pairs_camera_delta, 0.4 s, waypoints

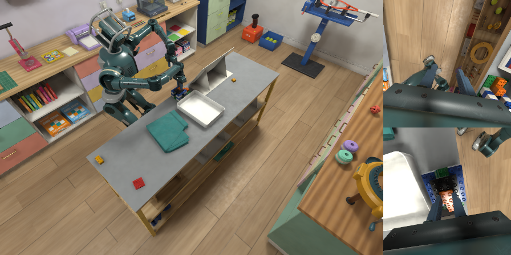R -97 -339 1781, 0 61 79, -72 -55 42, 24. L -180 -548 1929, -1 61 79, 73 55 -41, 48. Base. Camera 2114, 1 -60 -80

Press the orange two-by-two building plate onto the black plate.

R: position x=+0 y=+7 z=+9 rotation rx=+0.0 ry=-0.3 rz=-0.4 grip=-9 | L: position x=+0 y=-1 z=+0 rotation rx=+0.2 ry=-0.1 rz=+0.0
